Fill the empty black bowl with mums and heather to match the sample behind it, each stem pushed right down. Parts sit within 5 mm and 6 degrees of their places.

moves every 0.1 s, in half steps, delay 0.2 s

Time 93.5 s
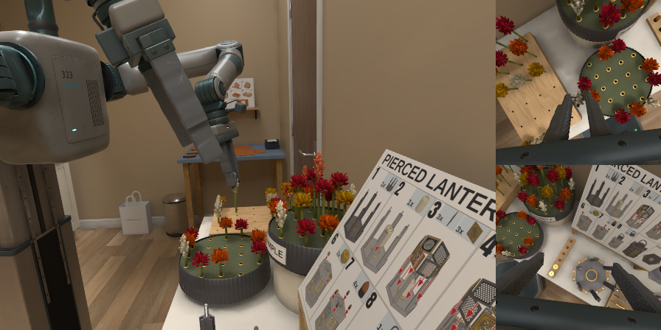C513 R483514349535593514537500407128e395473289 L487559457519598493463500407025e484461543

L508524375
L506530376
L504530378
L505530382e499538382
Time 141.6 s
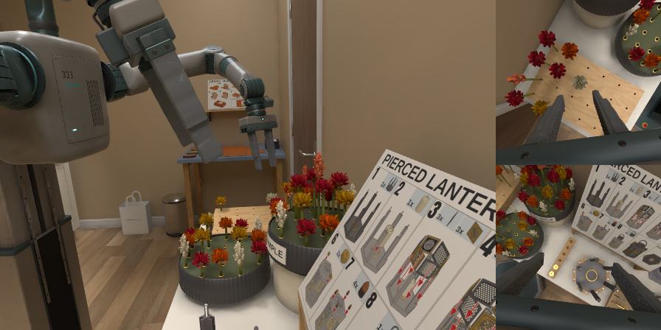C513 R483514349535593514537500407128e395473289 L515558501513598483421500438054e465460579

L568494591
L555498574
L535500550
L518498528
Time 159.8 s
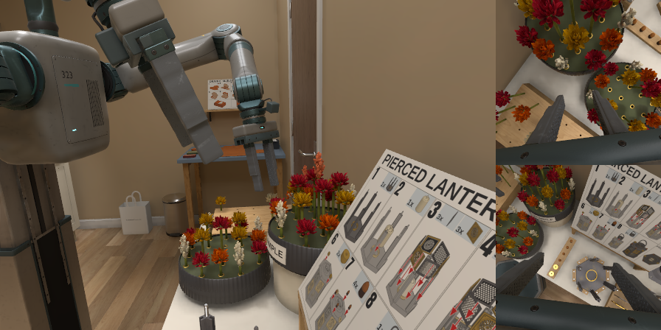C513 R483514349535593514537500407128e395473289 L512559448515598486430500429053e484452530

L599504590499498498500e496536551
L596502589e496536545
L593502585e497534534
L582502576
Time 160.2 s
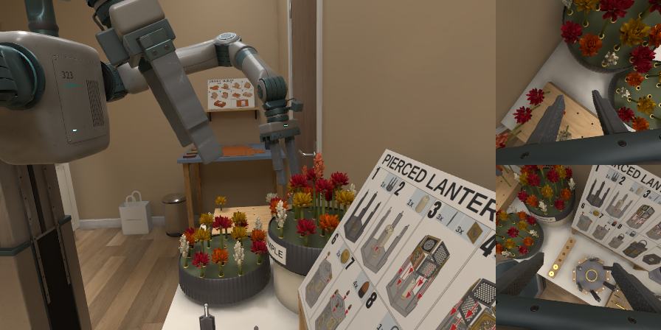C513 R484514349535593514537500407128e395473289 L527560461514598486430500429053e483457541

L566502562
L544500545
hold
L507498510
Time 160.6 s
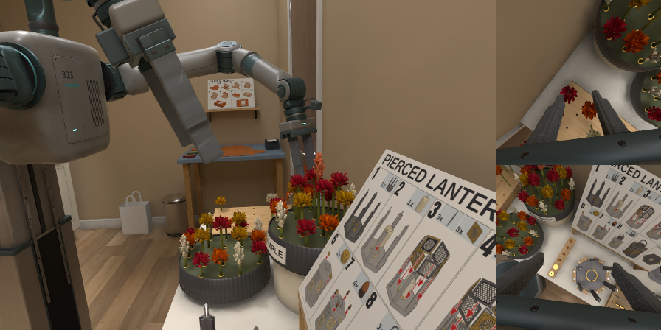C513 R483514349535593514537500407128e395473289 L544561476515598485430500428053e483462546

hold
hold
hold
L497524503
L497550503
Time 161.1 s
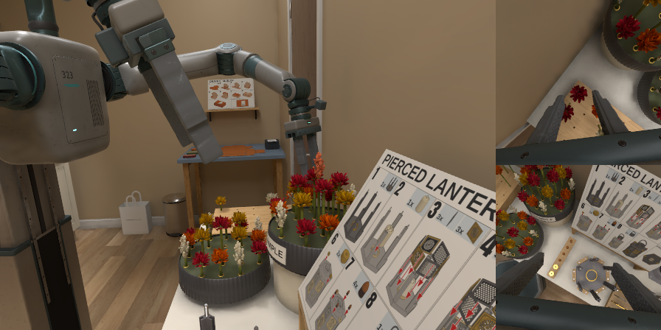C513 R483514349535593514537500407128e395473289 L547561479515598486431500428053e483463547

L497572503e511546487
L499574502e509546487
L499562502e508538485
L497546503
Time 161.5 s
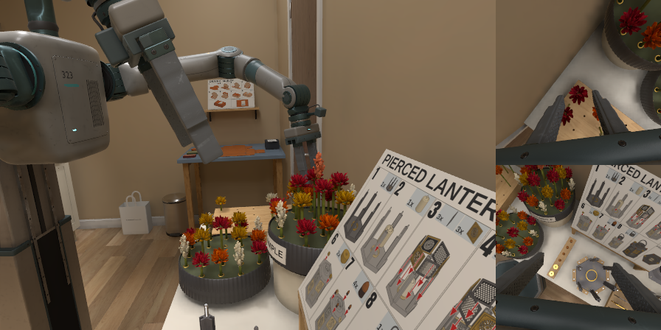C513 R483514349535593514537500407128e395473289 L547568479515598486431500428053e484467546

L497526503
hold
hold
L499500502500500500481
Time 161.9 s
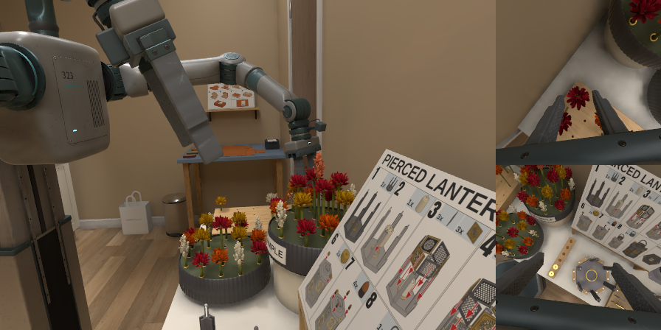C513 R484514349535593514537500407128e395474289 L547577479515598486431500428053e485472545

hold
hold
hold
L496494501
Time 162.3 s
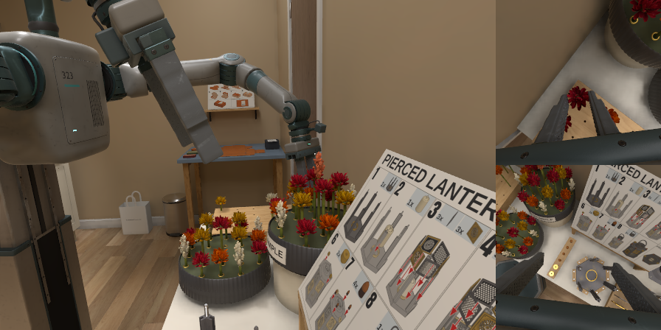C513 R483514349535593514537500407128e395474289 L547577479515598486430500428038e485473544

L496472501500500500494
L497442503
L496406501e491452511
L494380500e488436510
L484368494e484424509
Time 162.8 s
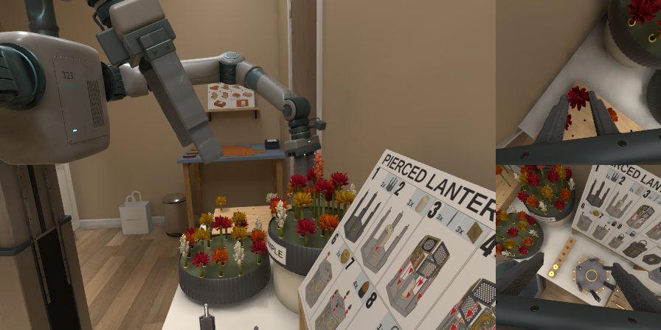C513 R484514349535593514537500407128e395474289 L547574479515598486431500428038e484471545

L471368487e481424507
L461370480e479424506
L453374476e478428504
L441386469e477428500
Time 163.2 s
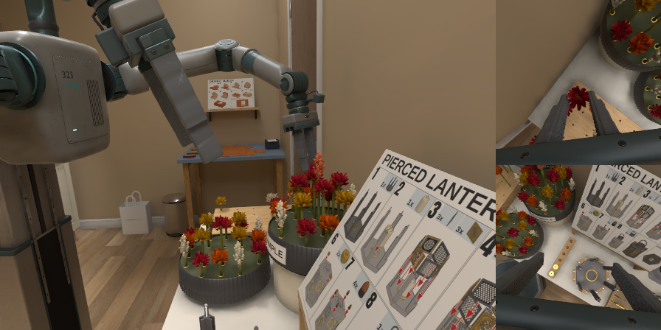C513 R483514349535593514537500407128e395473289 L545553478516598486431501428038e481458548

L426404461e478434496
L408440448e482444489
L393472439e488456481
L385494433e494464473
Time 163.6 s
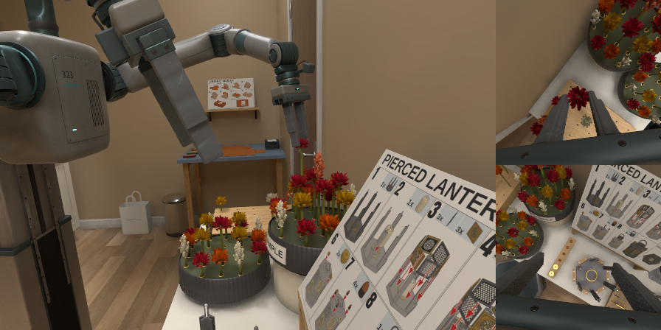C513 R483514349535593514537500407128e395473289 L536534472516598486431501428038e477445549

L381502433e496466466
L380504431499502502500e498468459
L379506433e500468450
L379506433e500470444
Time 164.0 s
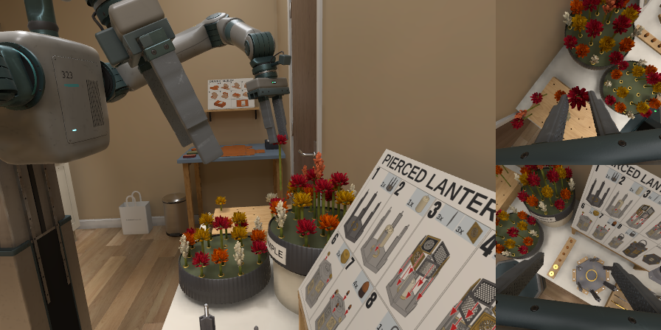C513 R483514349535593514537500407128e395473289 L518531461516598486431501428038e475437545

L381508433e500470435
L382514432
L386524435
L394546441
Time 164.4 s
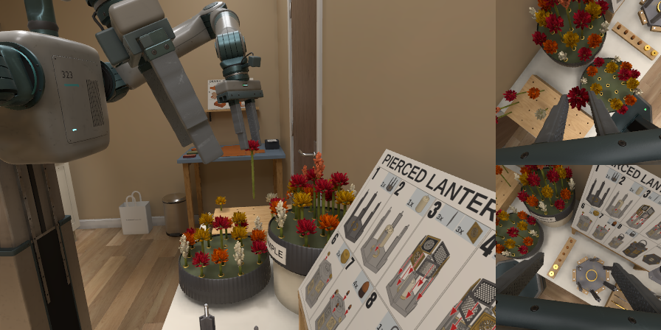C513 R483514349535593514537500407128e395473289 L498532449515598486430500428038e475431536

L403568447
L413584452
L421588458e522540404
L436576466
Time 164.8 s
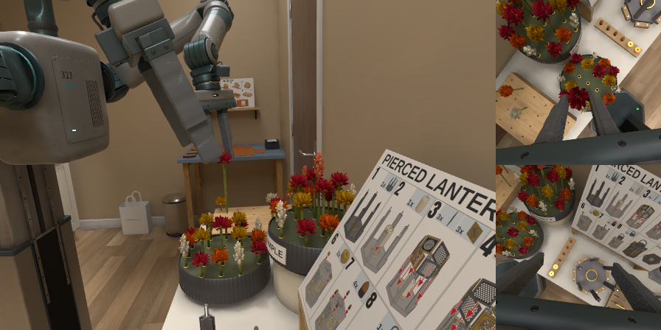C513 R483514349535593514537500407128e395473289 L481539438515598486430501428038e476429521

L451558475
L469532486
L482514495
hold
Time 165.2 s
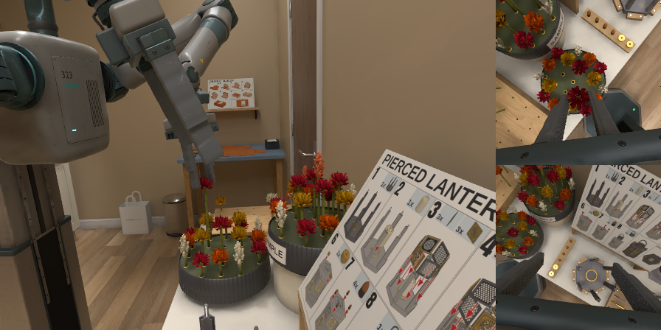C513 R484514349535593514537500407128e396473289 L470551432515598486430500428038e479435507

hold
hold
hold
L501522502
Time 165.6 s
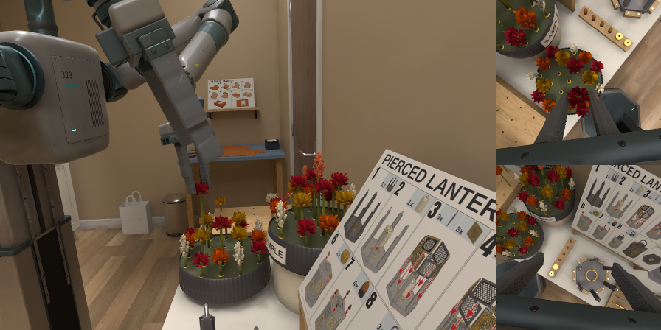C513 R483514349535593514537500407128e396473289 L467554431515598485430500429038e480437505

L503544503
L501552504
L501548504
L499550502499502498500e513540482
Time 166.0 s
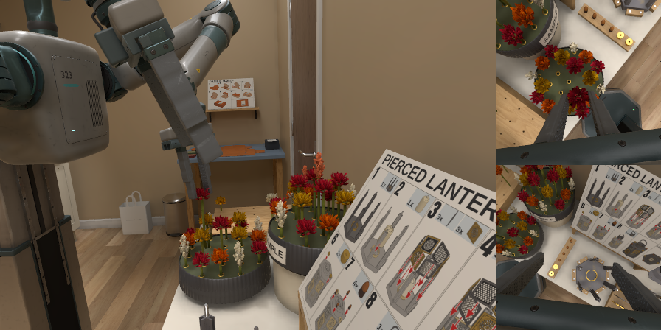C513 R483514349535593514537500407128e395473289 L468559431514598486430500428038e481439504

L499558502
L496556501
L499548502
L499528502
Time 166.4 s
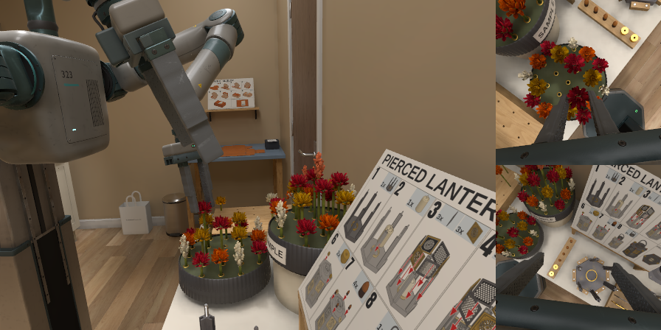C513 R483514349535593514537500407128e395473289 L468568431515598485429500429038e483447501

hold
L497504503
hold
hold
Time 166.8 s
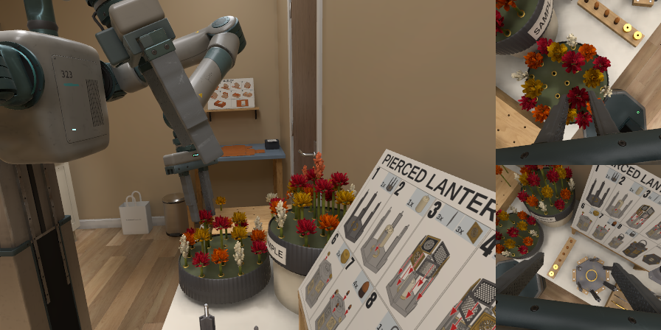C513 R484514349535593514537500407128e395473289 L468572431515598485429500429038e485452500

hold
L499504502501500502511
hold
hold
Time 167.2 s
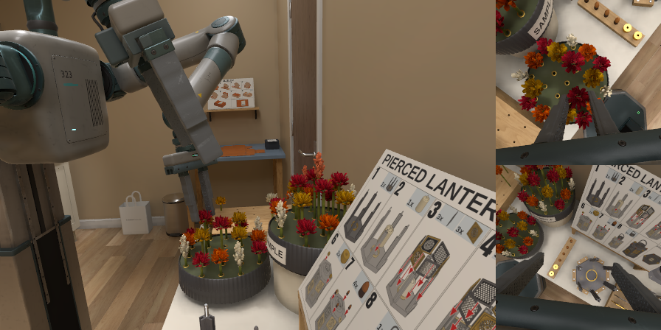C513 R483514349535593514537500407128e395473289 L468572431515598485429500429041e485452500

L497496503
L497482505
L499458504
L512434513e485442527
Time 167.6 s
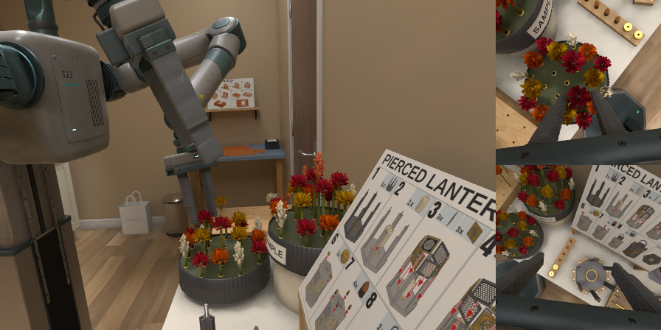C513 R484514349535593514537500407128e395473289 L468573431514598485429500429049e485453500

L529416527e479426550
L553422547499502498500e480432575
L575448566e487458593
L591474578500504500504e493484600
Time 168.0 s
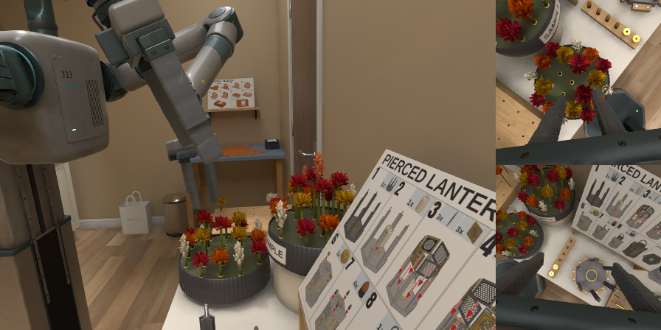C513 R483514349535593514537500407128e395473289 L471562433515598485429500429049e483445504

L601488583500504500500e497506605
L603494583500504500500e502534616
L603496583500504500500e501544610
L602496585500504500500
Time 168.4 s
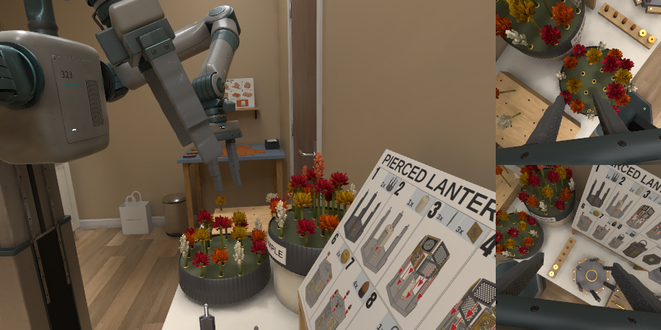C513 R484514349535593514537500407128e395473289 L487557446515598485428500431053e481439521

L602494585500506500500
L602494585e491542584
L601494583501504498500e492552579
L602496585501504498500e491552571
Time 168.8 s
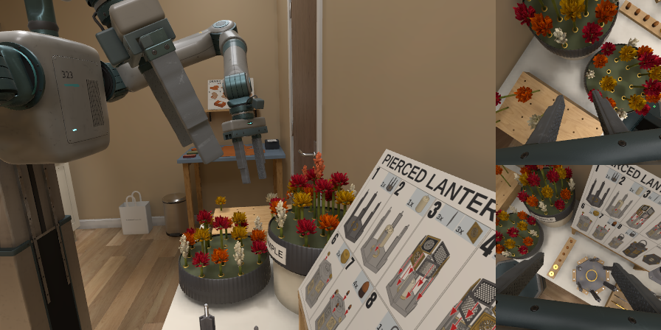C513 R483514349535593514537500407128e395473289 L504557459513598484426499433053e480446539

L602496585501504498500e491542557
L602496585499504498500e492534544
L601494583499504498500
L599494584499504498500
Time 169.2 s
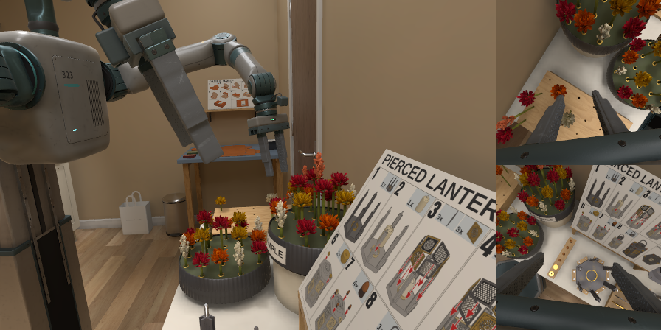C513 R484514349535593514537500407128e395473289 L522556473513598484424500435053e479453552

L596494580499504498500
L586496573499504498500
L569498559
L547498541e508514491
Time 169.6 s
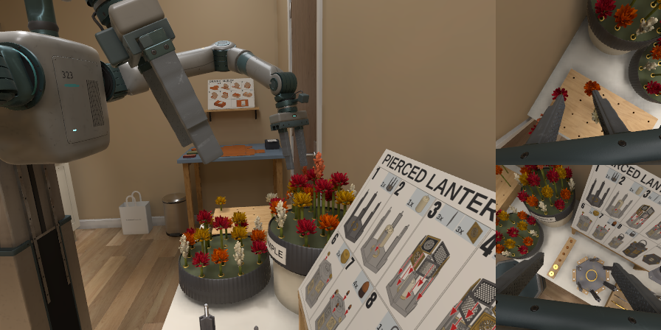C513 R483514349535593514537500407128e395473289 L539556487513598483422500437053e477459558

L525496522e506508492
Le505500490
hold
hold
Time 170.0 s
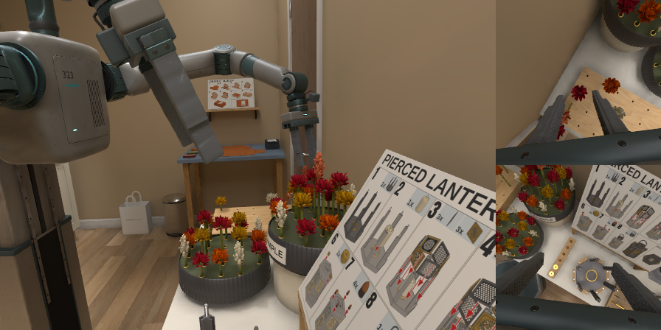C513 R484514349535593514537500407128e395473289 L547556493513598483422500438053e478462559

hold
L497536503
L495572504
L495604504
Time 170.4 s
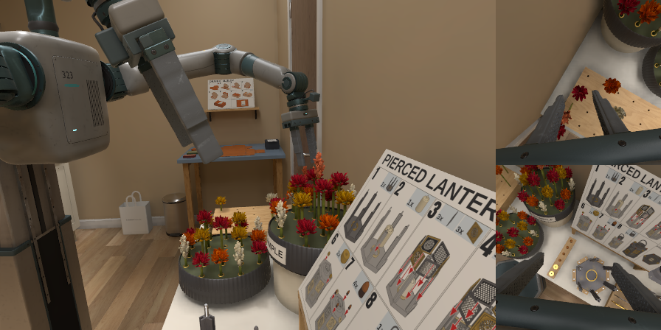C513 R483514349535593514537500407128e395473289 L547555493514598483422500438053e478462559

L497606503e517560480
L496586501e517552479
L496558501
L498528501
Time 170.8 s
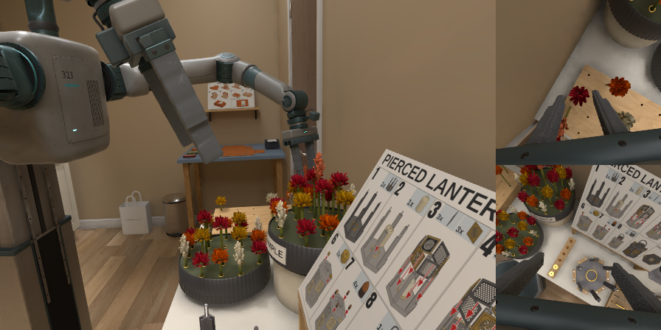C513 R484514349535593514537500407128e395473289 L547572493513598483422500438053e480470557

hold
L499502502
L499500502500502500481
hold
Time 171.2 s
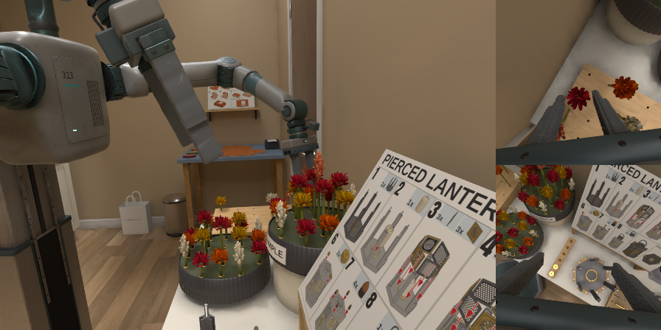C513 R483514349535593514537500407128e395474289 L547577493513598483422500438053e481474556

hold
hold
L496494501
L496472501500498500493
L498442501
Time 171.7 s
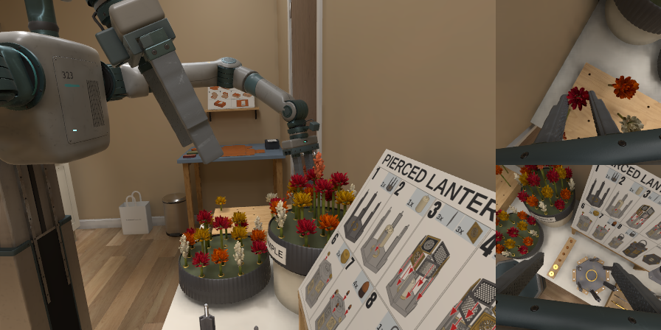C513 R484514349535593514537500407128e395474289 L547578493513598483421500438039e481474556

L496408501500500500504e492448507
L493384498
L484372488
L475372478
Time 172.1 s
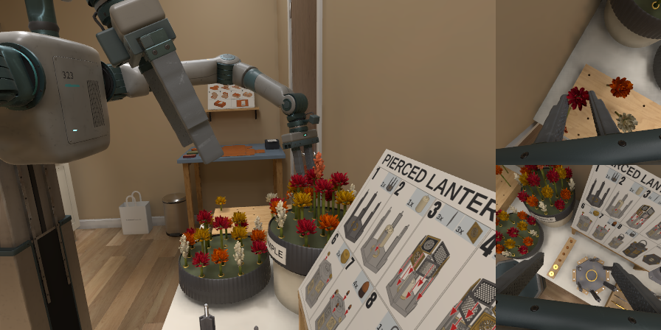C513 R484514349535593514537500407128e395473289 L547570493514598484422500438039e480470557

L466376468e486426494
L460378462
L453384453
L444394443
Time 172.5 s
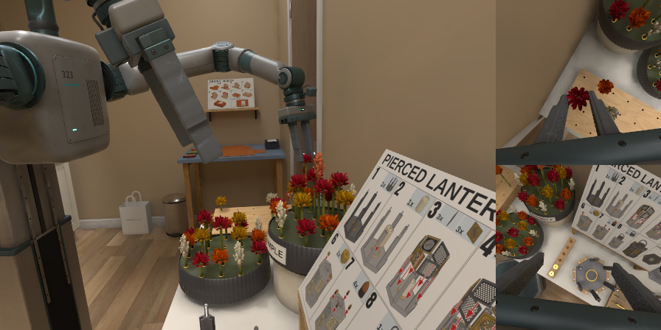C513 R483514349535593514537500407128e395473289 L544549490514598483422501438039e477458559

L432426430
L420458419e500456463
L413486409e507464452
L410498403e509468445
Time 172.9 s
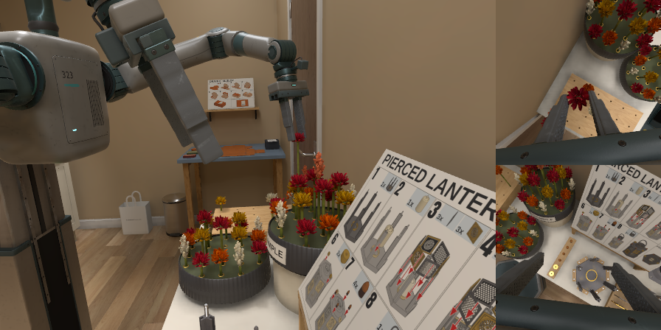C513 R483514349535593514537500407128e395473289 L535531480514598484422501438039e474446557

L408502404e512474440
L408504404e512474434
L408504404e512476428
L408506404e512476419
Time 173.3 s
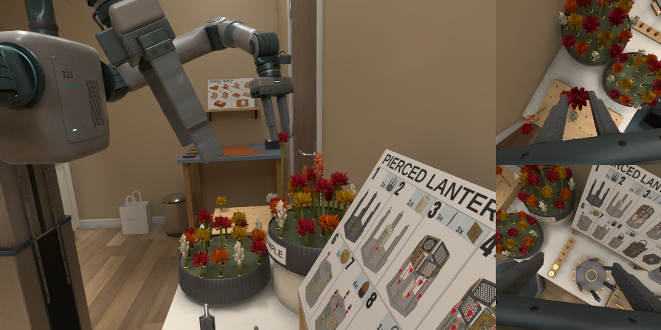C513 R484514349535593514537500407128e395473289 L521530464514598484422501438039e475439548

L408506404e511478416
L408510406e509482410
L417536416500502500500e514500413
L432564430e521520415
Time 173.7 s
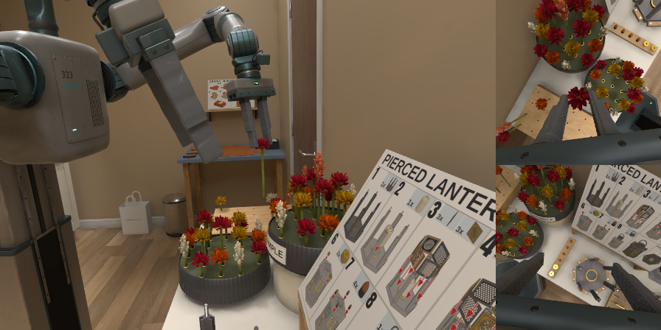C513 R483514349535593514537500407128e395473289 L508531450514598484422501438039e477434535

L448592450e526540426
L465602466e528552438
L475592478e524552453
L482572487498500501500e519544465
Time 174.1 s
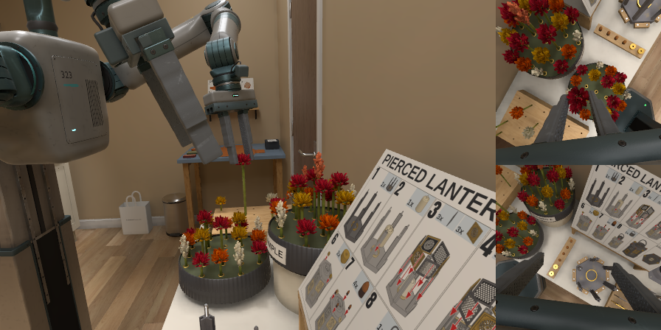C513 R483514349535593514537500407128e395473289 L494540434514598484421501438039e479435521

L488542493
hold
L496504501
hold
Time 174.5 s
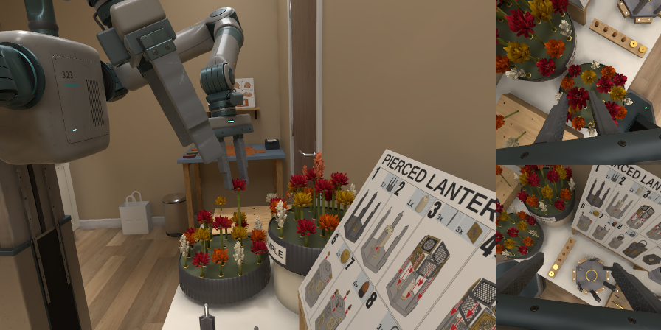C513 R484514349535593514537500407128e395473289 L491554431513598484421500438039e483442514

hold
L498520501
L500542500
L500550500
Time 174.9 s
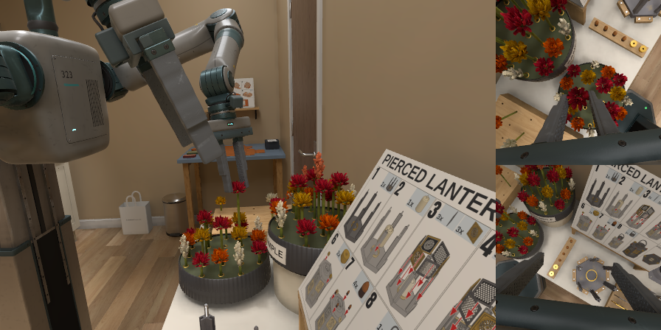C513 R483514349535593514537500407128e395473289 L491555431513598484421500439039e483443514

L498546501
L499550502e510534485
L497558503e511542480
L499556502e510538485
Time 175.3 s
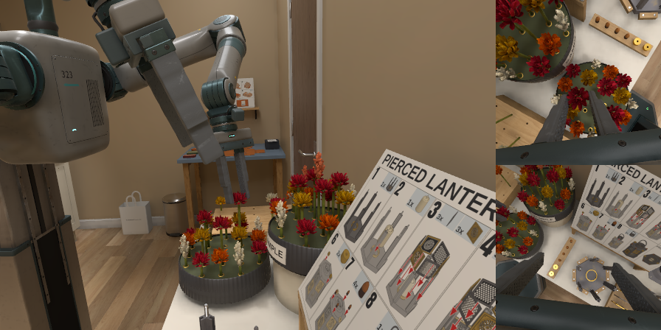C513 R484514349535593514537500407128e395473289 L491563430513598484421500439039e485448512

L499548502
L499528502
hold
hold
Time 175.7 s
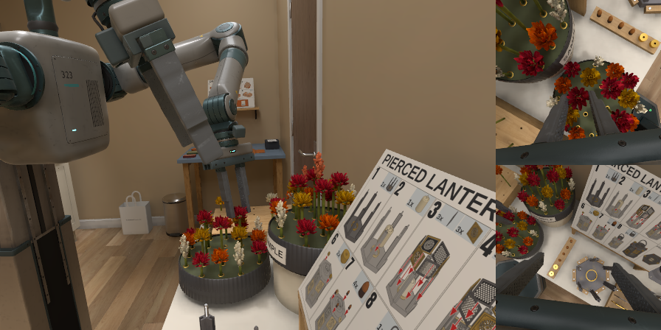C513 R484514349535593514537500407128e395473289 L491572430513598484421500439039e486454510

L497502503
hold
hold
L499502502500500500511
hold
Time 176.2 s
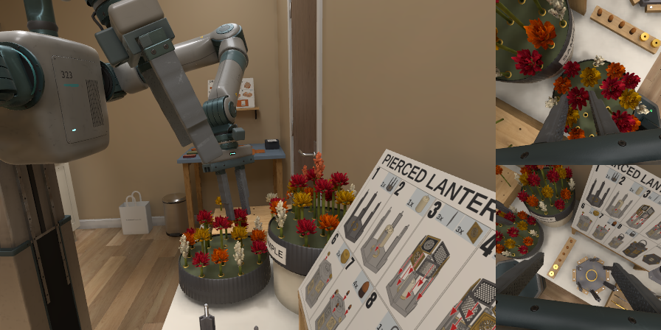C513 R483514349535593514537500407128e395473289 L491573430513598484421500439039e486455509

hold
hold
L497482503
L500456506
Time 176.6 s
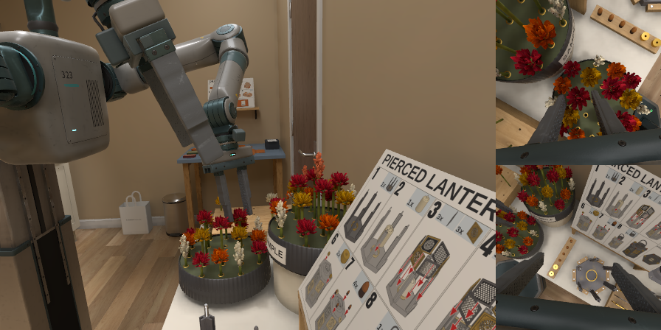C513 R484514349535593514537500407128e395473289 L491573430513598484421500439050e487456509

L509430523
L523416545500498500500
L540424572e483452584
L555450597500496500500e484472596
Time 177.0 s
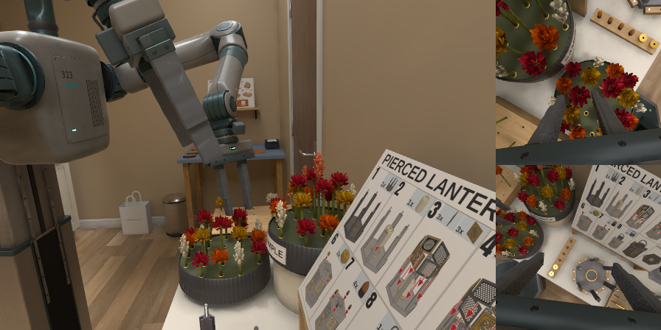C513 R484514349535593514537500407128e395473289 L491568431513598484421500439050e486452512

L564476613501496502504e486492602
L570488619501494502500
L570492619500494500500e485528615
L570494621e483542620
